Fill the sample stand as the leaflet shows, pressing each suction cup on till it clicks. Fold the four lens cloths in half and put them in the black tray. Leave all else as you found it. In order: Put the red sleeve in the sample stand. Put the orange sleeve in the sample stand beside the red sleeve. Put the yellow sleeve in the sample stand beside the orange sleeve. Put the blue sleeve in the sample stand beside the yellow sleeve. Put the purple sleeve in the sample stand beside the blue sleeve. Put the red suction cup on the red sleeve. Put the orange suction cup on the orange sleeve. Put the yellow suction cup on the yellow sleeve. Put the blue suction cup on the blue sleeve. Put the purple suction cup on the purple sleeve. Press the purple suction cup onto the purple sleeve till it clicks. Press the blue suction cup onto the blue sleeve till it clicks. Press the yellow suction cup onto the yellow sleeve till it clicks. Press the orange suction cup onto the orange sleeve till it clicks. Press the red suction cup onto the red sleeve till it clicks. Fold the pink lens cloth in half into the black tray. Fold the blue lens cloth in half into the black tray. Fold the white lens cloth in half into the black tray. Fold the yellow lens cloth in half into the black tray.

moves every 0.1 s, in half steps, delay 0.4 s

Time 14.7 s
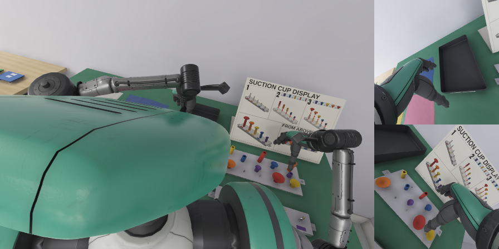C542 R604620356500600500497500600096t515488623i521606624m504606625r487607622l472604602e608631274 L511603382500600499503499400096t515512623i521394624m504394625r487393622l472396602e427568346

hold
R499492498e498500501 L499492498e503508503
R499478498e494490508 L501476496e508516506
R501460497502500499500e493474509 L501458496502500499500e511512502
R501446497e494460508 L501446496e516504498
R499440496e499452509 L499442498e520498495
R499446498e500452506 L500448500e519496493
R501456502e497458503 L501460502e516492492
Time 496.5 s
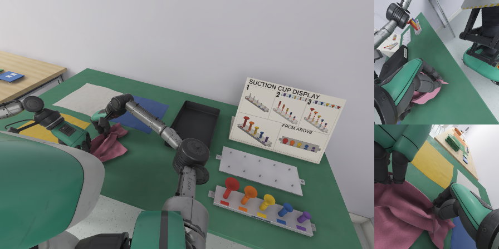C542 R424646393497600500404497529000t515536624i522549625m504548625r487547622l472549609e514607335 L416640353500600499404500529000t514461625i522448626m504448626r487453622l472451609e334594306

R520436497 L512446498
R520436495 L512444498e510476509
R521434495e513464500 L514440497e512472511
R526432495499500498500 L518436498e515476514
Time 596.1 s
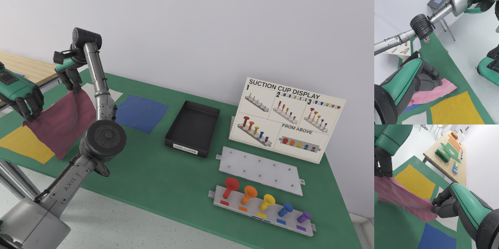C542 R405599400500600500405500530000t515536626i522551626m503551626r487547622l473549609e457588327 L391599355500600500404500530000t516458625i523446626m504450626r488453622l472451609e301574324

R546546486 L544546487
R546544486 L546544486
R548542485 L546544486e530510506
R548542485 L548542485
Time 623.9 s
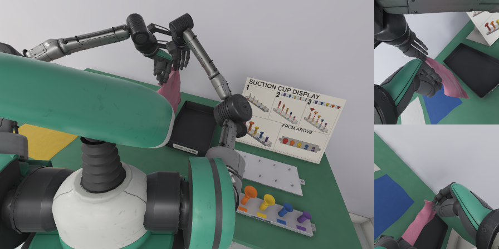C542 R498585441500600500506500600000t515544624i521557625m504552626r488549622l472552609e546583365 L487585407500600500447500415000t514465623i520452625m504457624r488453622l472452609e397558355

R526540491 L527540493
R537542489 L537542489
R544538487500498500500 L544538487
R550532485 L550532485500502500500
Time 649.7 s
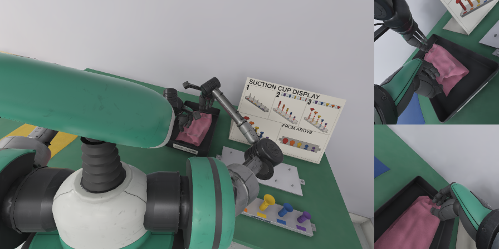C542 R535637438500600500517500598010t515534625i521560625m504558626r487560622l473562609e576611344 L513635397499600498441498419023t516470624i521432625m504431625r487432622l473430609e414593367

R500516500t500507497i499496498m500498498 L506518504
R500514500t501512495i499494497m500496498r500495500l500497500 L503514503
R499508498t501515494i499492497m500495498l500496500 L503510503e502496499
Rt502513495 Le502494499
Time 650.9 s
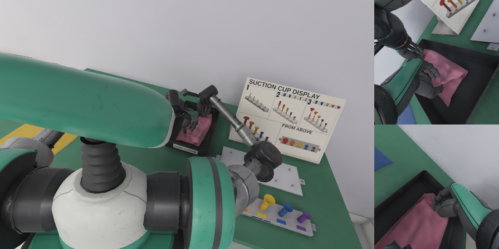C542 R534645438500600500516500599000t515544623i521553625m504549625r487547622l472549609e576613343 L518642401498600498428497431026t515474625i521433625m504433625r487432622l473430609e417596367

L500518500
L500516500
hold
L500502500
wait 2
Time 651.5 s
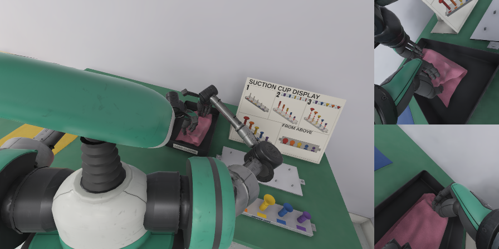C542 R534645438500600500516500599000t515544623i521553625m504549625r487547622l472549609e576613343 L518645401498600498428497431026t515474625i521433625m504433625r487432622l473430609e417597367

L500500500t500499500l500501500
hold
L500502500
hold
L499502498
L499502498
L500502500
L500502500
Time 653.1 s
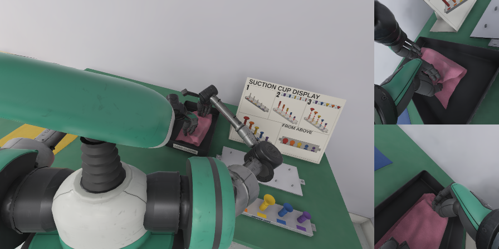C542 R534645438500600500516500599000t515544623i521553625m504549625r487547622l472549609e576613343 L518647401498600498428497431014t515467625i521438625m504438625r487437622l473436609e418599367

L504502505t500493499i500507499m500505500r500505500l500505500
L504504505i500508499m500506500r500506500l500505500
L503504503t501496498i500508498m500507499r500506500l500505500
L501502502t501494498i499504499m500505499l500504500
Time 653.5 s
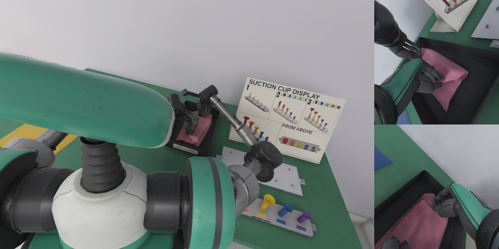C542 R534645438500600500516500599000t515544623i521553625m504549625r487547622l472549609e576613343 L519647402498600498428497431001t515461625i521444626m504444625r487444622l472442609e419599366

Lt501488497i499505498m500502498
Lt501483495i499507497m500503498
Lt502480494i499509497
hold
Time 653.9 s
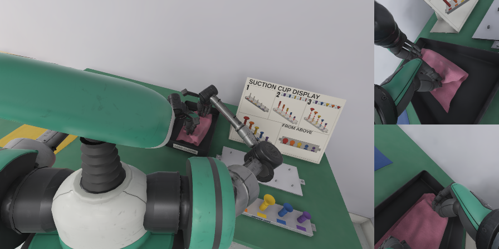C542 R534645438500600500516500599000t515544623i521553625m504549625r487547622l472549609e576613343 L520647403498600498428497431000t514463626i522448626m504448626r487451622l472448609e420599366

hold
hold
L500498500
L500496500
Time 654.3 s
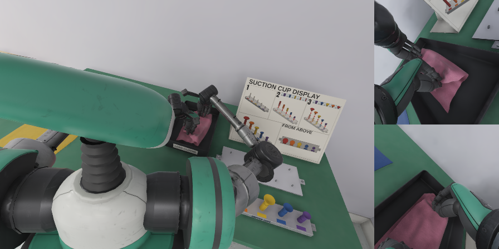C542 R534645438500600500516500599000t515544623i521553625m504549625r487547622l472549609e576613343 L520647403498600498428497431000t514462626i521448626m504448626r487453622l472451609e420599366

L500492500502500499500
L499486498
L499480498504498499500
L501480497
L502478499501500497500
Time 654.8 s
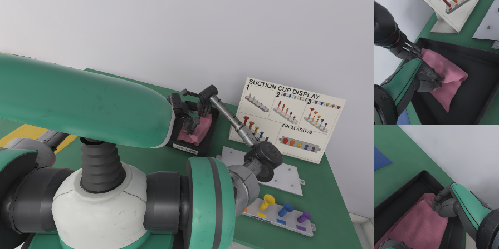C542 R534645438500600500516500599000t515544623i521553625m504549625r487547622l472549609e576613343 L520647403498600498428497431000t514462626i521448626m503448626r487453622l472451609e420599366

L503476501
L503474503
L505474502
L504474501e506478500
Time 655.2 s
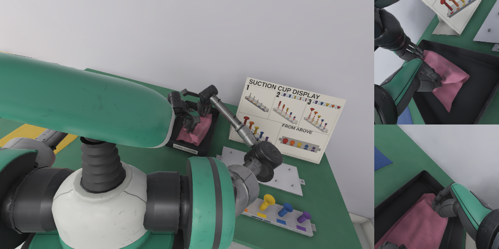C542 R534645438500600500516500599000t515544623i521553625m504549625r487547622l472549609e576613343 L520644403499600500428499430000t514462626i521448626m503448626r487453622l472451609e420598366

L504474501e506472500
L503480503e504474499
L503486501e502480499
hold
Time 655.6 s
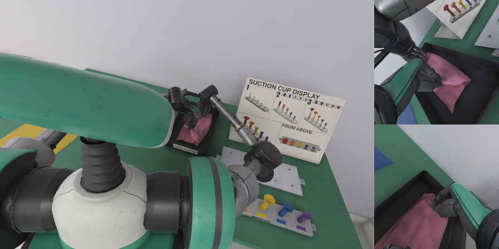C542 R534645438500600500516500599000t515544623i521553625m504549625r487547622l472549609e576613343 L521639404500600500428500430000t514462626i521448626m503448626r487453622l472451609e420596366

L500498500
hold
hold
hold
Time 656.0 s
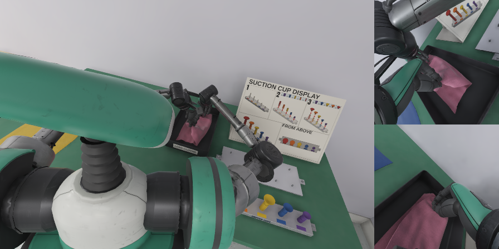C542 R534645438500600500516500599000t515544623i521553625m504549625r487547622l472549609e576613343 L522635404500600500428500430000t514462626i521448626m503448626r487453622l472451609e421591366

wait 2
R500496500t501508497i500496498m500500499r500504500l499503501 L497500499
R499492498t500491501i501510501m500509501r499515502l497514503 L497502497500498500500
R499486498501502502500t500472502i500520501m499527502r499531502l498528502 L495504493500494500500
R499484498t500484502i501514502m500513502r500512501l501513500 L494506489502492499500
R497482497500504500500t500498500i500499500m500502500r501499498l502502498 L492506488502492499500
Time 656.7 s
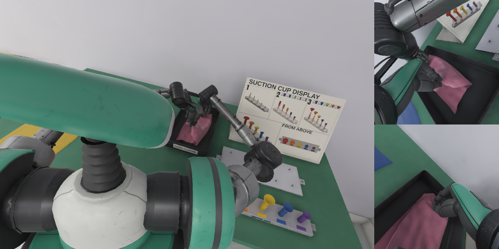C542 R534645438500600500516500599000t515544623i521553625m504549625r487547622l472549609e576613343 L522635404500600500428500430000t514462626i521448626m503448626r487453622l472451609e421590366

R496482495500504500500t500501499i500499499m501499499r501498498l503499497 L492506488500492500500
R495486493498504501500t500494500i499506499m500507499r501508498l502506498 L490506491500492500500
R497492491496506501500t500486499i500514499m500514499r501510499l500512500 L492508490500492500500
R493496487496506501500t500483500i500516500m500516500r500515500l500517500 L494508489500492500500
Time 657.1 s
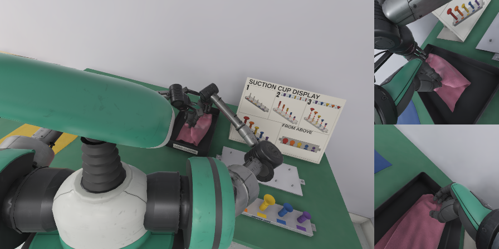C542 R534643438499600500517500599028t515525625i521569627m504567627r487568624l471569611e577612343 L521636403500600500431500428000t514462626i521448626m503448626r487453622l472451609e420590366

R493498487496506499500t500482500i500517500m500517500r500518500l501515500 L495508491500490500500
R495498487496506499500t500482500i500517500m500517500r500520500l501513498 L495508491500490500500
R495498485496506501500t500482500i500516500m500518500r500519500l500512496 L495508491500490500500
R495498485496506501500t500483498i500516498m500517499r500516500l500511495 L495506491498490501500
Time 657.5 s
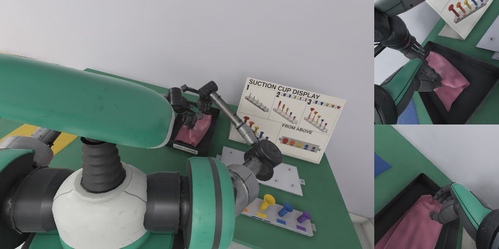C542 R533641436499600499521502598041t515519624i521576625m504575625r488574621l472577610e576612344 L519637401500600501435501424000t514462626i521448626m503448626r487453622l472451609e418590367

R495498485496506501500r500511500l500509496 L495506493500492500500
R493498487496506501500i500505499m500505500l499507496 L495506493500492500500
R495500487496506501500 L495508493500492500500
R495500491496504501500 L498506494501492502500
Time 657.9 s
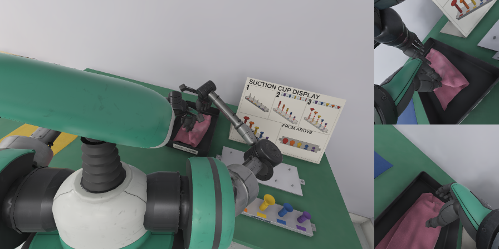C542 R532640433498600496525504597088t515495625i521598626m504598626r488599622l473596607e576611344 L518639399500600500441501419000t514462626i521448626m503448626r487453622l472451609e418591367

R498498494 L499504496
R499498496l500499501 L499500498500498500500
hold
Rl501500500
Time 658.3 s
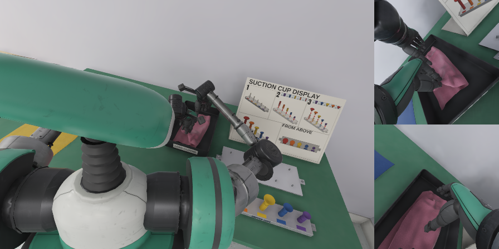C542 R531640431497600494529507595096t515488623i521606624m504606626r488607622l472604602e576612344 L517640398500600500446500416000t514462626i521448626m503448626r487453622l472451609e418591367

Rl500501500
hold
hold
hold
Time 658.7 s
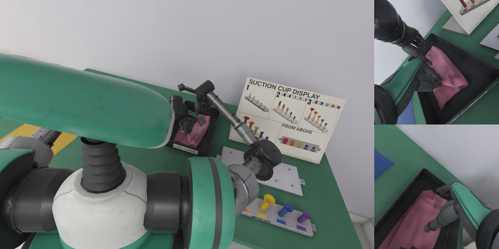C542 R531640430497600493529508595096t515488623i521606624m504606626r488607622l472604603e576612344 L517641397500600500447500415000t514462626i521448626m503448626r487453622l472451609e418591367

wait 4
Rt500511501i500495501m500495499r500494500l500496502
R499500503497502499500t500516501i500489501m500489499r500489500l501492504
R497500503t500515501i500488501m500488500r500489499l501492504
R495500504t500512500i500488500m500487500r500490499
R497500503498500501500t500507500i500490500m500488500r500489500l500494503
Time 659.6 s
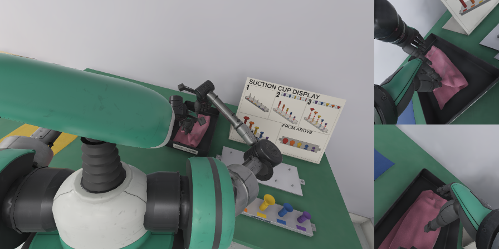C542 R531640430497600493529508595096t515488623i521605624m504606626r488607622l472604602e576612344 L517641397500600500447500415000t514462626i521448626m503448626r487453622l472451609e418591367

R495500504t500505500i500499500m500499500r500493500l500493503
R495502504496500501500t501510500i500497500m500499500r500495500l500492502
R495502504t500501500i500500499l500496501
R495500504497500499500t500504500i500496500m500496500l500498500
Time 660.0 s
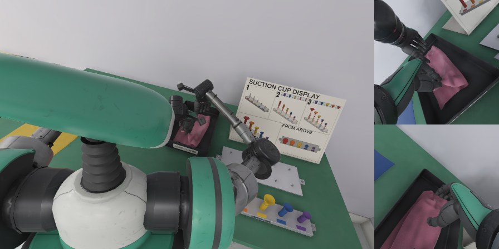C542 R530640431497600492530509595068t515507624i521589626m504590625r488592621l473596607e575612345 L517641397500600500447500415000t514462626i521448626m503448626r487453622l472451609e418591367

R495500504t500495500i500498500
R497500503498500501500
hold
hold
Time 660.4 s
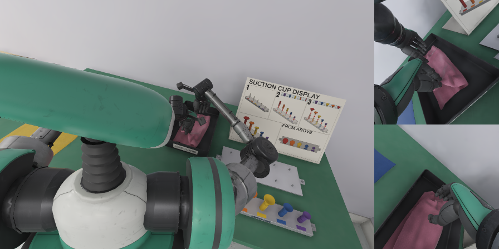C542 R529641432497599489530511595059t515513624i521586625m504587625r488586621l473587609e573612347 L517641397500600500447500415000t514462626i521448626m503448626r487453622l472451609e418591367

hold
hold
hold
hold
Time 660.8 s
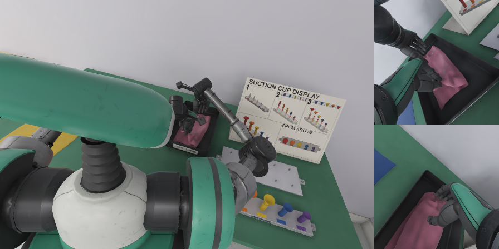C542 R529641432497599488530512595060t515509624i521584625m504585625r488585621l473587609e572612348 L517641397500600500447500415000t514462626i521448626m503448626r487453622l472451609e418591367

hold
hold
R498506501
R497510499
R497514499
R500512500
R500508500
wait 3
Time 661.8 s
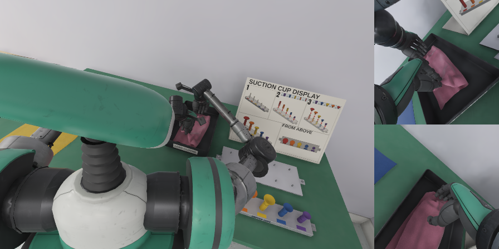C542 R528643432497599488530512595060t515509624i521584625m504585625r488585621l473587609e572612348 L517641397500600500447500415000t514462626i521448626m503448626r487453622l472451609e418591367

R499500498
R499502498
R501506497
R500506500
R500506500
R499504498
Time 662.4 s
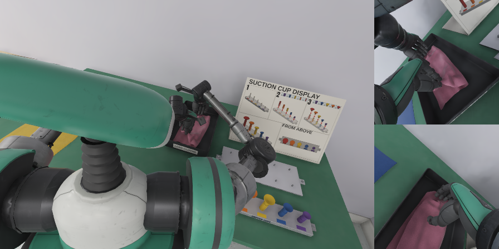C542 R528644432497599488530512595060t515509624i521584625m504585625r488585621l473587609e572613348 L517641397500600500447500415000t514462626i521448626m503448626r487453622l472451609e418591367

R499506498
R499504498
R499506498
R499506498
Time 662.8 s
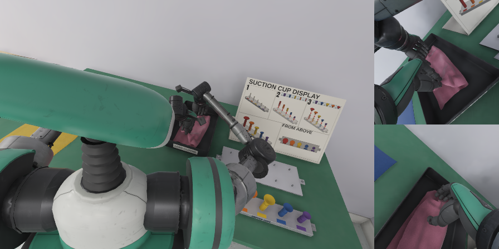C542 R528645432497599488530512595060t515509624i521584625m504585625r488585621l473587609e573613347 L517641397500600500447500415000t514462626i521448626m503448626r487453622l472451609e418591367

R499506498
R499508498
hold
hold
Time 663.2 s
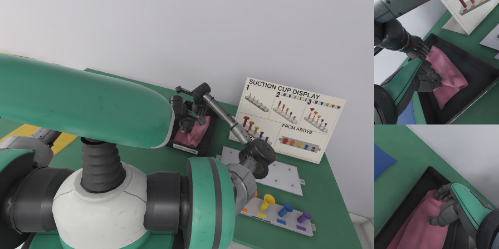C542 R528646432497599489530512595060t515509624i521584625m504585625r488585621l473587609e573614347 L517641397500600500447500415000t514462626i521448626m503448626r487453622l472451609e418591367

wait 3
L499500498
L497502497500498500500
L496502495500496500500
L496504495500496500500
L494504494500496500500
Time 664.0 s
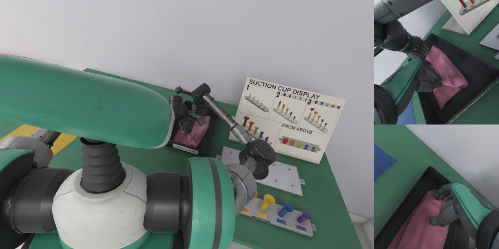C542 R528646432497599489530511595060t515509624i521584625m504585625r488585621l473587609e573614347 L517641397500600500447500415000t514462626i521448626m503448626r487453622l472451609e418591367

L494504494498494501500
Ri501500501 L494504494
L495504493500496500500
L495504493500496500500e497492499
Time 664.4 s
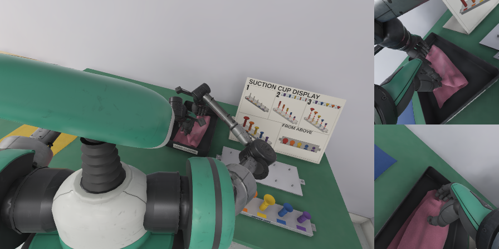C542 R528646432497599489530511595060t515509624i521584625m504585625r488585621l473587609e573614347 L516641396500600501449500414000t514462626i521448626m503448626r487453622l472451609e418591367

L495504493500494500500m501505497
L494502494500494500500
L493504492500494500500
L494504494
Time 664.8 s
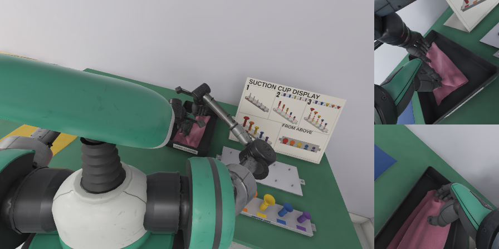C542 R528646432497599490530511595060t515509624i521584626m504585625r488585621l473587609e573614347 L515642395500600500452500412000t514462626i521448626m503448626r487453622l472451609e417592367

Ri500501499 L495504493498496501500
R500506500 L495504493498494501500
L495502491500494500500
L495504491501494502500
